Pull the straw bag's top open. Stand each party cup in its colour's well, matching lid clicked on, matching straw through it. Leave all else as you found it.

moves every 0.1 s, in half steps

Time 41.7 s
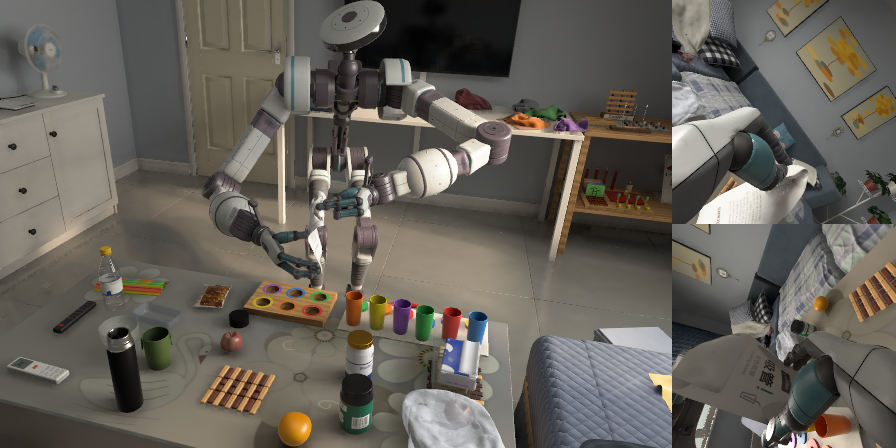C524 R490670586600496500501539408109t521494654i530623655m506625654e394676717 L495632576406505467467500594000t516451652i526437655m508444579e632610672

R496500500501492496500t500485494i500513495m500511496
R496498500500490496500t500487495i500511496m500510497
R497500501500490496500t500493497
R497500501500492496500
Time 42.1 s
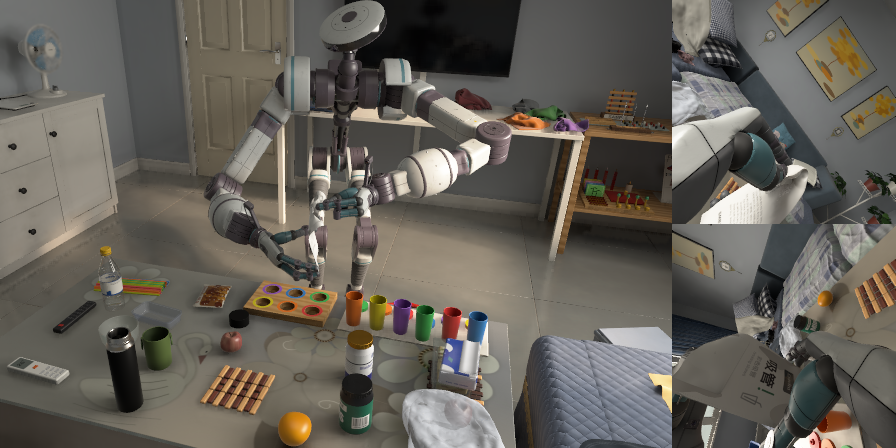C524 R489670586600493506508539408119t521480648i530636650m506637651e396677716 L495632576406505467466500594000t516451652i526437655m508444579e632610672

R497500501500492496500
R497500501499490497500
R496500500499490497500
R496500500500490496500
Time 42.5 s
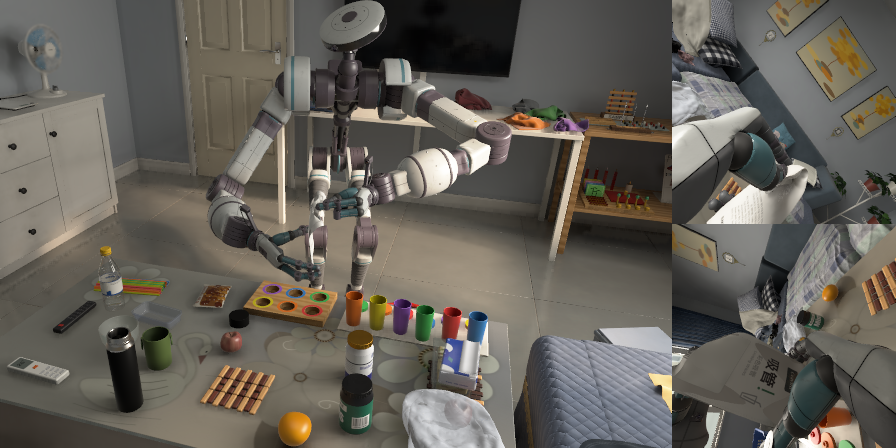C524 R488669587599491513515538409119t521480648i530636650m506637651e398678714 L495632576406505467466500594000t516451652i526437655m508444579e632610672

R496500500500492496500
R498498499499492497500
R500498500501494498500
hold
